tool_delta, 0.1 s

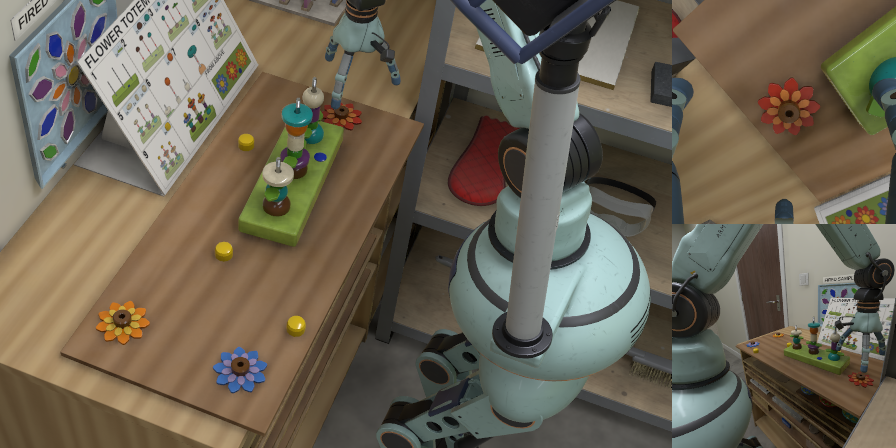R 131 1255 1508, 0 100 -2, -100 0 -8, 142, tips 0 -82 147, 70 40 147, -71 41 146. Base. Camera 1378, 6 74 67, 100 -8 0

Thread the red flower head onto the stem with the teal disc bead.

R497502529500499500500t500500500i500500500m500500500 B500500500
